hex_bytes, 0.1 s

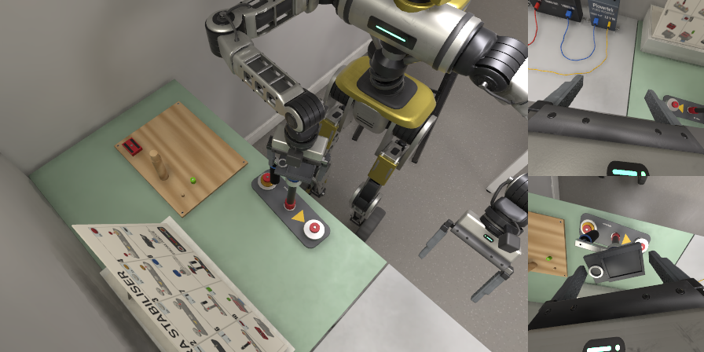R 81 781 457, 0 100 0, 94 0 -34, 110. L 376 758 201, -49 72 -49, -70 1 72, 110. Base. Camera 1004, 1 87 49, 100 -1 0

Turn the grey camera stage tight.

800800800800800800000800800800800800800000800800800
